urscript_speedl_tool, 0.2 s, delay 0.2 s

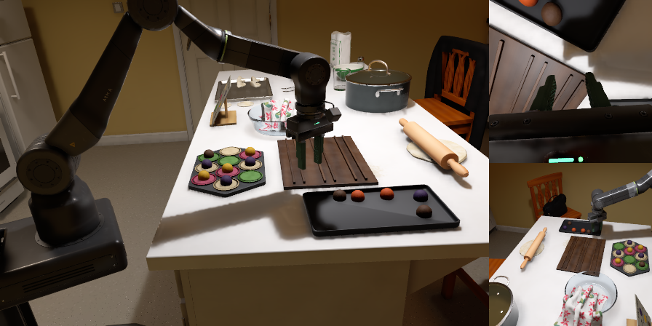R 133 421 889, 0 100 0, -84 -1 -54, 41. Base. Camera 503, -3 42 91, 100 7 0

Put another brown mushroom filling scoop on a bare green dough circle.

speedl(in_tool([0.143, -0.028, 0.064, 0.00, 0.00, 0.00]), a=5)
rq_move(159)
set_base([0.000, 0.000, 0.00])
